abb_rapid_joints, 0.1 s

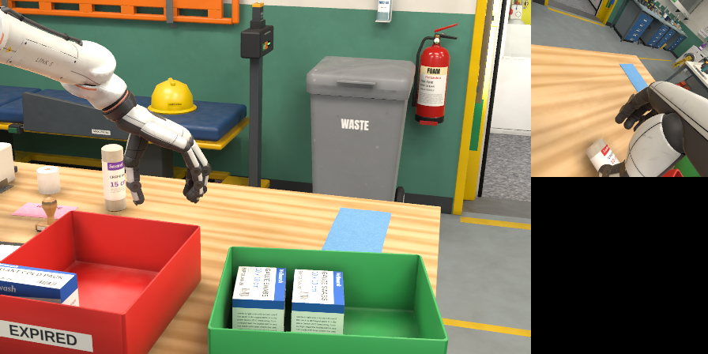R joints -85 32 80 -53 57 55, 211 712 118, 0 1 -100, 82 57 1, 80, tips 21 16 177, 30 117 178, 6 117 178, -18 117 173, -39 121 155. Torso joints 501. Camera 721 -496 615, -23 91 -34, 97 25 2
MoveAbsJ [-85.0,31.7,79.6,-53.0,57.3,55.1], vmax, fine, tool0;
g_MoveTo 79.6;
Set_thumb [21.4,16.0,176.8];
Set_index [29.6,116.6,178.1];
Set_middle [5.9,117.2,177.7];
Set_ring [-17.6,117.4,172.7];
Set_little [-39.2,120.7,155.4];
Set_torso [501.3];

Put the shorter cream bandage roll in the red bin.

MoveAbsJ [-86.2,33.3,76.9,-57.1,65.9,60.6], vmax, fine, tool0;
g_MoveTo 79.9;
Set_thumb [21.4,15.7,176.8];
Set_index [29.6,116.8,178.1];
Set_middle [5.9,117.3,177.6];
Set_ring [-17.6,117.7,172.7];
Set_little [-39.0,120.7,155.4];
